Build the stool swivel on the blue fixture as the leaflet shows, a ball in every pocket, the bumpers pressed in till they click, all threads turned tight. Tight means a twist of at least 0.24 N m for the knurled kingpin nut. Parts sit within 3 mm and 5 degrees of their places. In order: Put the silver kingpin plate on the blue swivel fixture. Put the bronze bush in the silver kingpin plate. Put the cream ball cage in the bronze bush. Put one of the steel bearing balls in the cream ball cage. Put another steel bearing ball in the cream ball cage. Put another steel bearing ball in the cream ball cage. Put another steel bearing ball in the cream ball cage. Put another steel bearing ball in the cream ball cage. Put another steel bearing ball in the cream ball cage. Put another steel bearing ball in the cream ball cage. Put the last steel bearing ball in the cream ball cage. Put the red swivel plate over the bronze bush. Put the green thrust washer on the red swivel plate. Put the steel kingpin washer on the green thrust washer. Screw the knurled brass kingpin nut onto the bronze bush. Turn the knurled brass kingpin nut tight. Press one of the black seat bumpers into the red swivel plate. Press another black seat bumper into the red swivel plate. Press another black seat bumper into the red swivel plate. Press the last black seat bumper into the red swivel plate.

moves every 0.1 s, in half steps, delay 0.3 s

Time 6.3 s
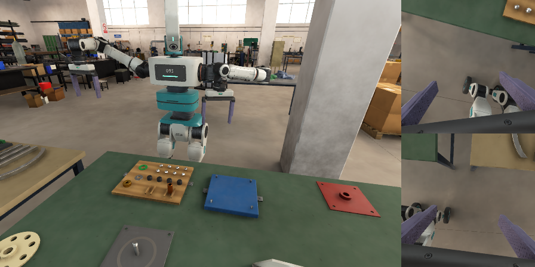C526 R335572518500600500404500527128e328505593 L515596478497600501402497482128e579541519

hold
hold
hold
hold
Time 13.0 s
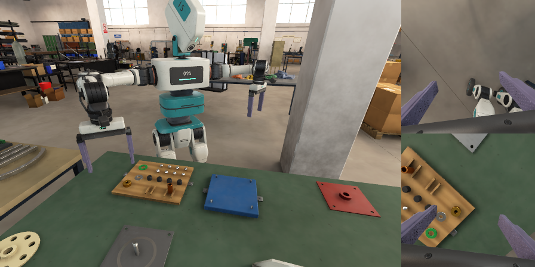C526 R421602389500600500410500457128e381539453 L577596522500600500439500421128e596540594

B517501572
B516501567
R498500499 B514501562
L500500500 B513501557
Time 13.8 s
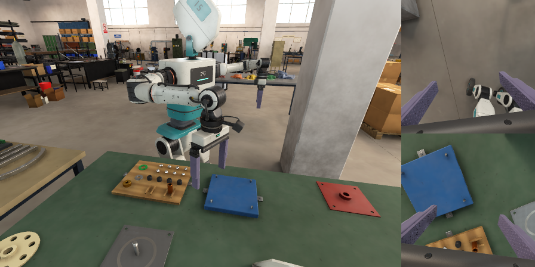C526 R510602379500600500438500422128e450539417 L593596566500600500480500402128e577540640

B505500523
B504500515
R497500498
B503500497
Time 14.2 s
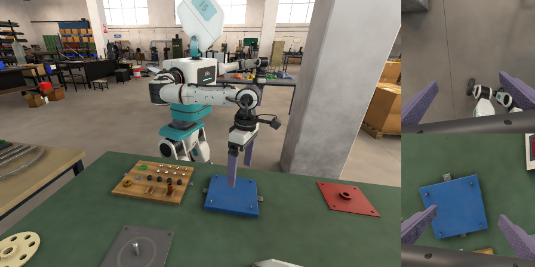C526 R530602381500600500446500416128e463539414 L593596576500600500490500401128e572540647

B509500486
L501500498 B518500473
R501504498 L503500495 B528499460
B535498449
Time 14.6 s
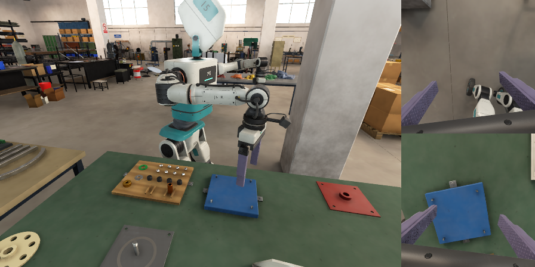C526 R535602382500600500448500415128e466539413 L594596578500600500492500400128e571540648

R499502497 L500500496 B541498440
R498500499 B546497432
L501500498500502500500 B549497427
B550497425
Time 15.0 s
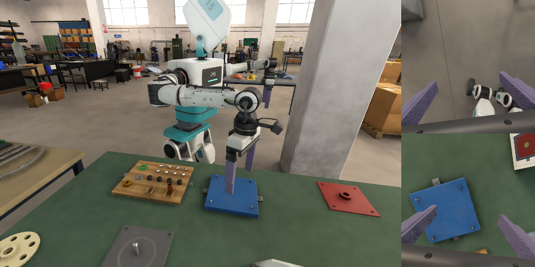C526 R524602370500600499438499421128e460539409 L606596558500600500481500402128e590540630

R498502499 B551496425
R497500501500502500500 B550496427
B546497431
R500500500 B541498438
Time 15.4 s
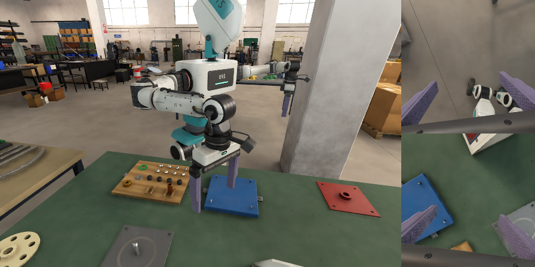C526 R502602351500600500423500436128e447539403 L622596517500600500460500409128e623540591

B536498446
R502498501 L501500503 B529499457
R502500501 B521499469
L500500504 B512500481
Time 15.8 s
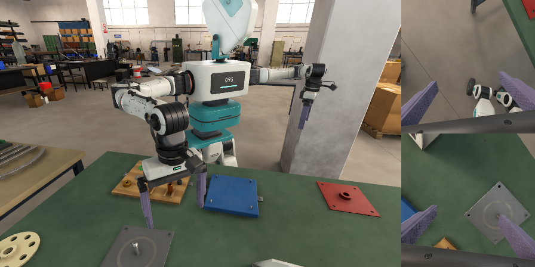C526 R476603338500600500411500455128e434539400 L628596474500600500441500419128e645540547

R502498501500498500500
R502498501 L500500504500498500500
L501500503
R500500500
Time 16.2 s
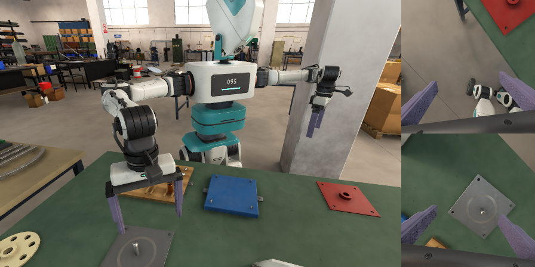C526 R463603333500600500407500464128e427539399 L628596454500600500433500425128e652540524

hold
hold
hold
R485516502500502500460
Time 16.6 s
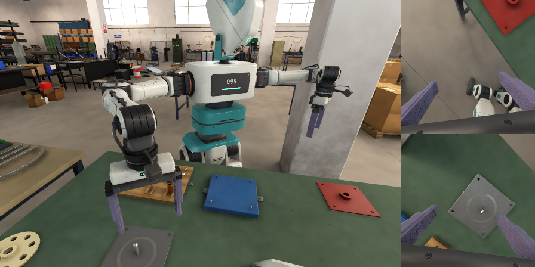C526 R464602333500600500407500463128e428539399 L628596454500600500434500425128e652540525

R468532502500504500460
R452546502500506500460
R447550503500506500500
R453546504500506500460
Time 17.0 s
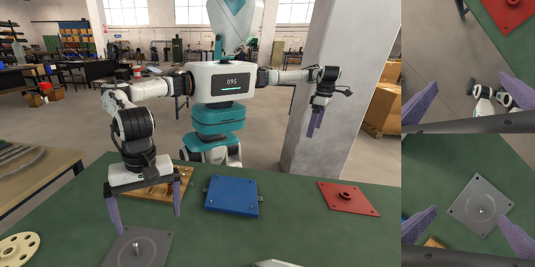C526 R461605334500600500407500464128e427540400 L629596454500600500434500425128e652540524

R466534503500504500460
R481518500500502500460
R495506501500502500475
hold
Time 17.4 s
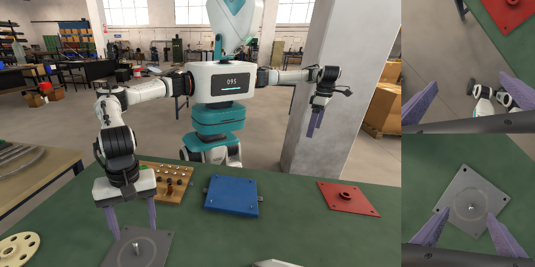C526 R451615334500600500405500468067e422544403 L628596454500600500434500425128e652540524

hold
R501520498
R501544498
R500562500
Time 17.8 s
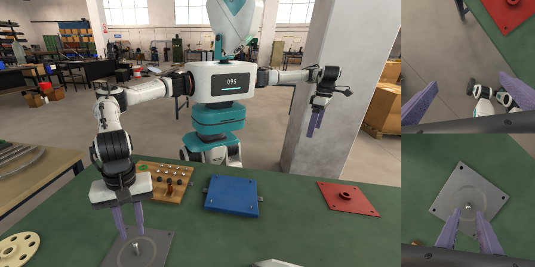C526 R450616334500600500405500469032e421545403 L628596454500600500434500425128e652540524

R498566499
R500556500
R500538500
R500518500
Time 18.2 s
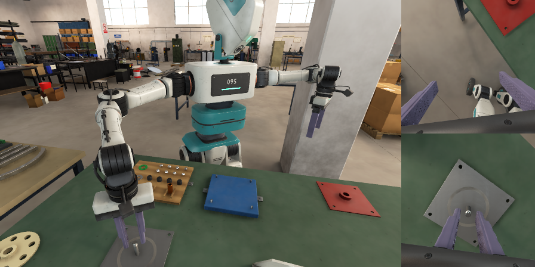C526 R450626334500600501405500469032e421548403 L628596454500600500434500425128e652540524

hold
R500500500
hold
R500500500499500502468
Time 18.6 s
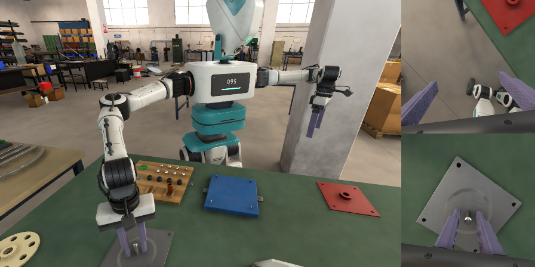C526 R450633334500600500405500469032e423551402 L628596454500600500434500425128e652540524

Re501492498
R500500500500500500500
hold
hold
hold
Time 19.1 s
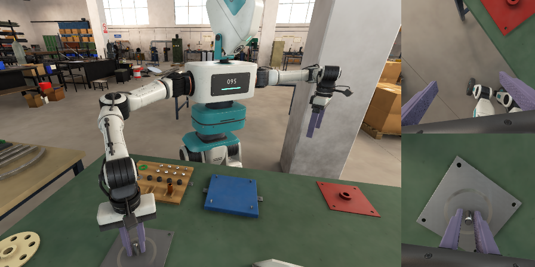C526 R450633334499600500405499469011e423550402 L628596454500600500434500425128e652540524

R502498501
R509482508
R523464521
R543452540
R564450560498502499500
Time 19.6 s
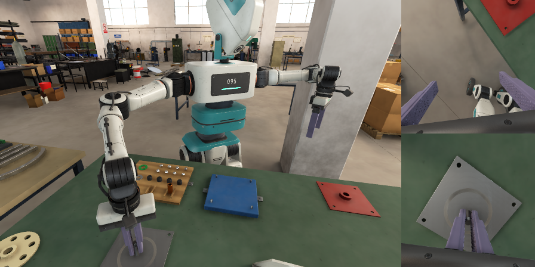C526 R450633334500600500405500469011e422550402 L628596454500600500434500425128e652540524

R576456572
R578460575501502498500
R580464576e497486501
R581464575501502498500e505488496
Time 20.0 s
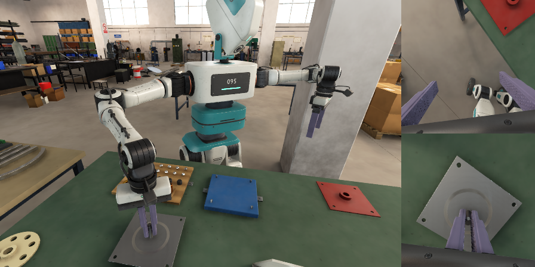C526 R463624347499600499405499470011e417547406 L628596454500600500434500425128e652540524

R582472578e511490490
R582480580501502498500e520494486
R582490580e529498480
R582496578503502499500e536500475
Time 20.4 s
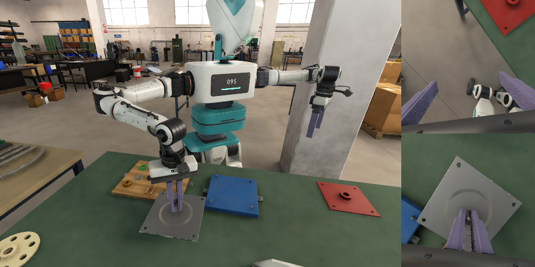C526 R477619361499600499404499472011e417545406 L628596454500600500434500425128e652540524

R578506575503502499500e542506474
R572514570500502500500e547504472
R559516557500502500500
R542510542501502498500
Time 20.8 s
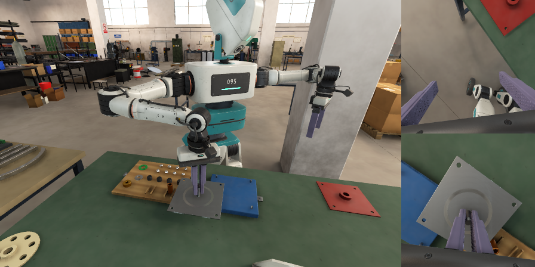C526 R495618378500600500404499474011e423545402 L628596454500600500434500425128e652540524

R522502522
hold
R500494500
R500494500
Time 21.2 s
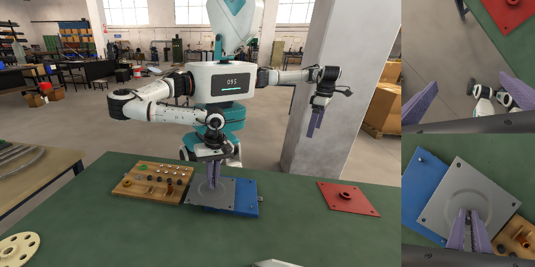C526 R506622390500600500403500475011e432547397 L628596454500600500434500425128e652540524

R506494501
R532494505
R561494511
R581492516
R583494517
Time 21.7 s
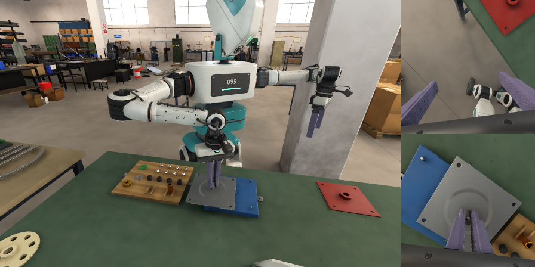C526 R507622390500600500403500475011e432547397 L628596454500600500434500425128e652540524

R560502513
R529508506
R508506502e513498498
R502498501e503492499
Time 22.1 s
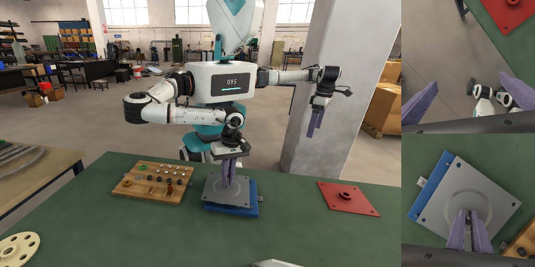C526 R522622393499600500403499475011e448548392 L629596454500600500434500425128e652540524

hold
hold
hold
hold
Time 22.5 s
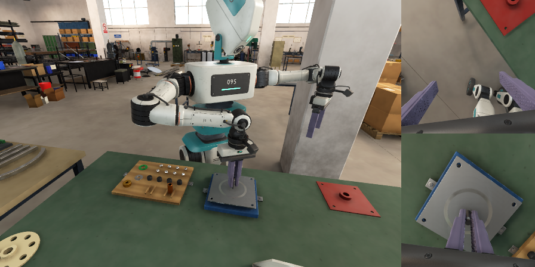C526 R526624393500600500403500475011e452548391 L628596454500600500434500425128e652540524

R499496502
R499500502
R500504500
R500506500
R500504500
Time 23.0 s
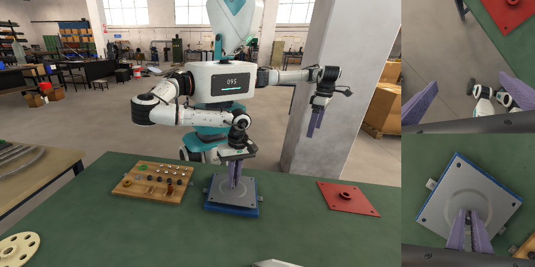C526 R526625393500600500403500475011e452549391 L628596454500600500434500425128e652540524

R500504500
R500502500
R500500500
hold
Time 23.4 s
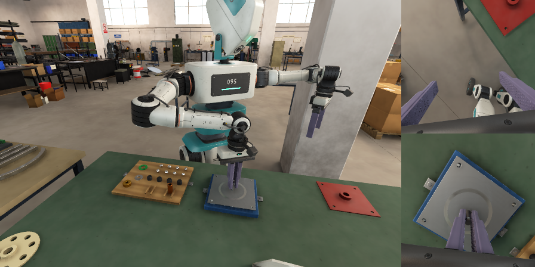C526 R526627393500600500403500475011e452550391 L628596454500600500434500425128e652540524

hold
R500500500500500500525
hold
hold
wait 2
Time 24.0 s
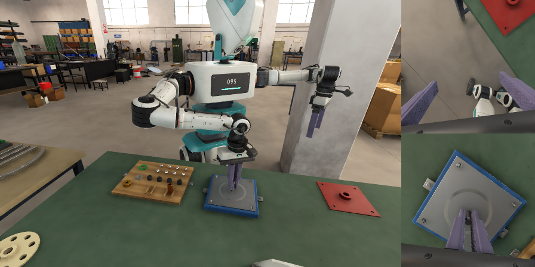C526 R526628393500600500403500475011e452550391 L628596454500600500434500425128e652540524

R499502502
R499484502
R497454501
R484440500
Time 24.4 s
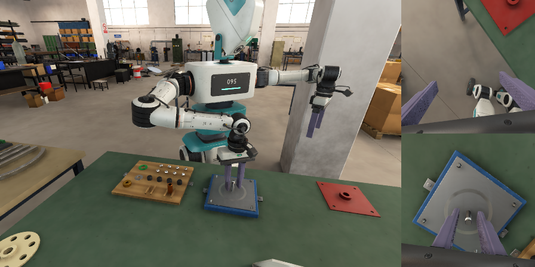C526 R526628393500600500403500475036e452550391 L628596454500600500434500425128e652540524

R460452501
R431472502
R406490501
R394500501e396492540
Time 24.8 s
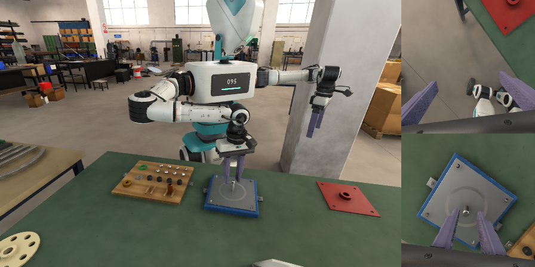C526 R524619393500600500403500475036e450547391 L629596454500600500434500425128e652540524

R391506502500502500500
R391508502
R390508504501502503500
R390508504
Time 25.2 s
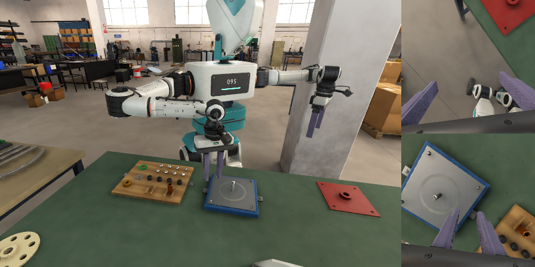C526 R503617394501600500403501475036e431545397 L628596454500600500434500425128e652540524

R391508502
R400506503
R417504501
R445504502501502503500
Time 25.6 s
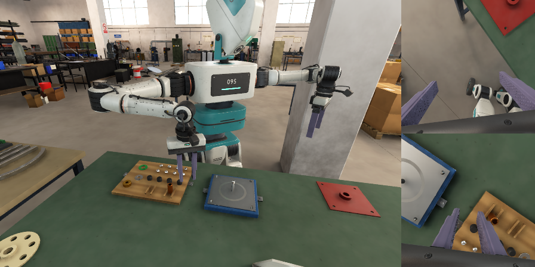C526 R479619394501600499403500476036e409545413 L628596454500600500434500425128e652540525

R475502499
hold
hold
R502500501500500500500
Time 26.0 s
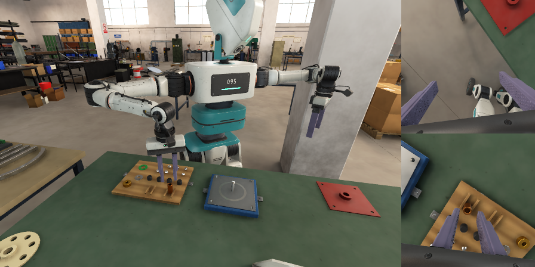C526 R464619395500600500403500477036e397545428 L628596454500600500434500425128e652540525

R502514501
R506540501
R509554501
R505552499
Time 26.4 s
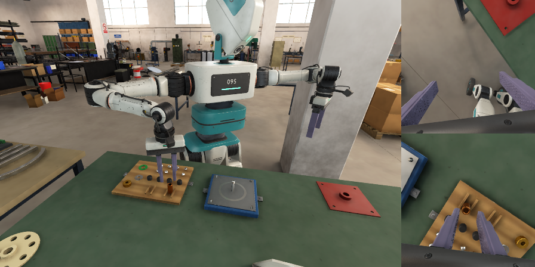C526 R464621394500600500403500477036e397545428 L628596454500600500434500425128e652540524

R500536500
hold
R500502500
hold
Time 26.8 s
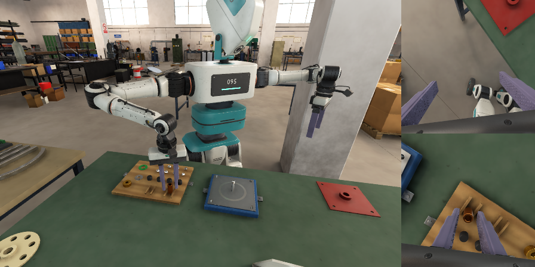C526 R465630394500600500403500477036e399546426 L628596454500600500434500425128e652540524

hold
R500500500500500500479
hold
hold
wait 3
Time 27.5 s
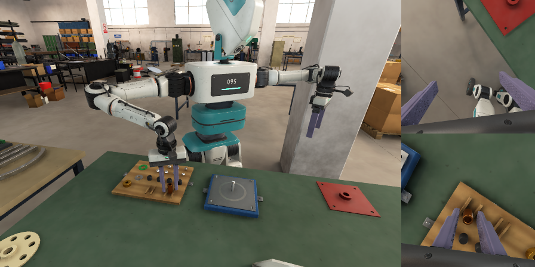C526 R465631394500600500403500477036e399547426 L628596454500600500434500425128e652540524

R500496500500500500496
R500490500
R500482500
R500476500
R510474499
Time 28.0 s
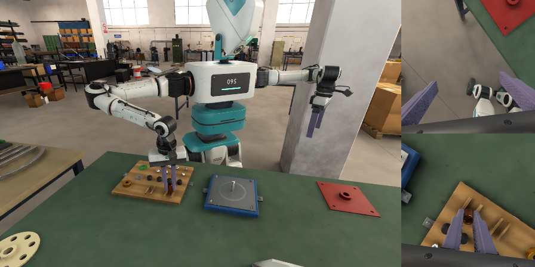C526 R465631394500600500403500477018e399547426 L628596454500600500434500425128e652540524

R529476499
R554478500
R578480498e550496432
R593478498e563490423
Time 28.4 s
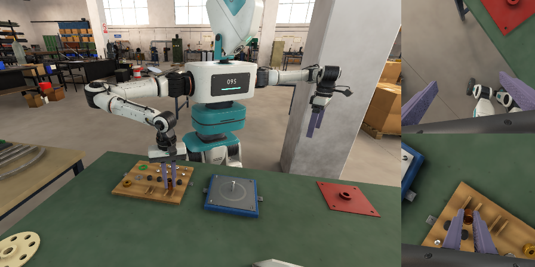C526 R466626394500600500403500477018e399546426 L628596454500600500434500425128e652540524

R595478497
R596478500
R597476498
R597478498
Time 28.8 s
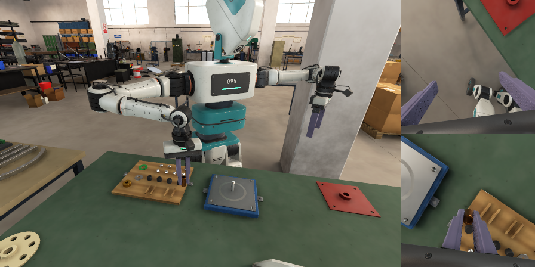C526 R484621394499600500403499477018e414545409 L628596454500600500434500425128e652540524

R597478498
R597478498
R594480499e587488468
R580490499e579490478
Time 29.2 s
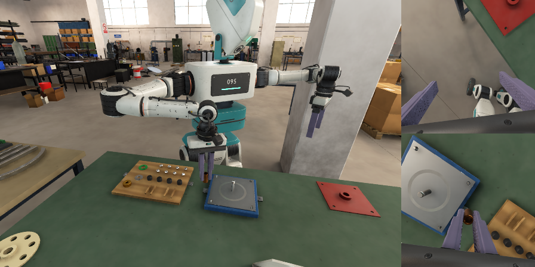C526 R505616394499600500403499477018e433544396 L628596454500600500434500425128e652540524

R557502499e552498487
R532506498
R513504498
hold
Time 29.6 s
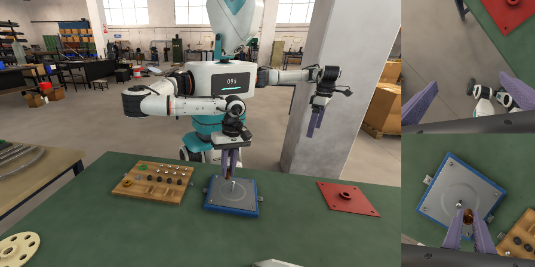C526 R522613394499600500403499477018e447543392 L629596454500600500434500425128e652540524

hold
hold
R500502500
R500504500
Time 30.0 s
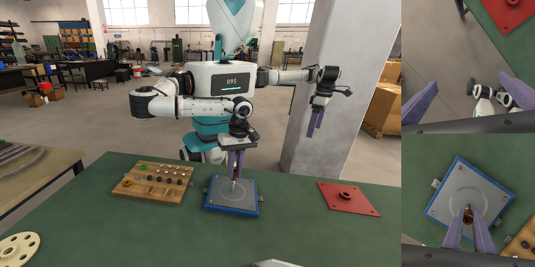C526 R526614393500600500403500477018e451543391 L628596454500600500434500425128e652540524

R500506500
R498508499
R498510499
R500510500
hold
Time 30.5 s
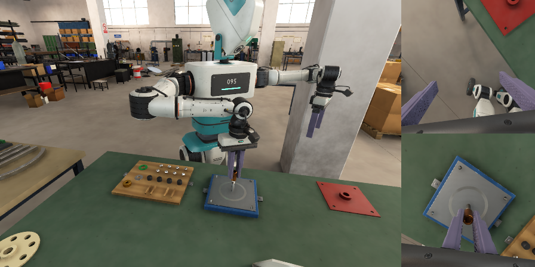C526 R526615394500600500403500477018e451544391 L628596454500600500434500425128e652540524

hold
hold
R500524500
R500550500
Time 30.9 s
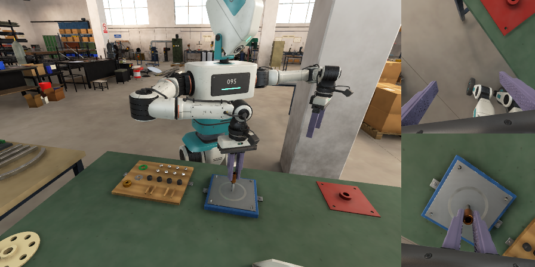C526 R526617393500600500403500477018e451545391 L628596454500600500434500425128e652540524

R500556500
R500544500
R500526500
hold
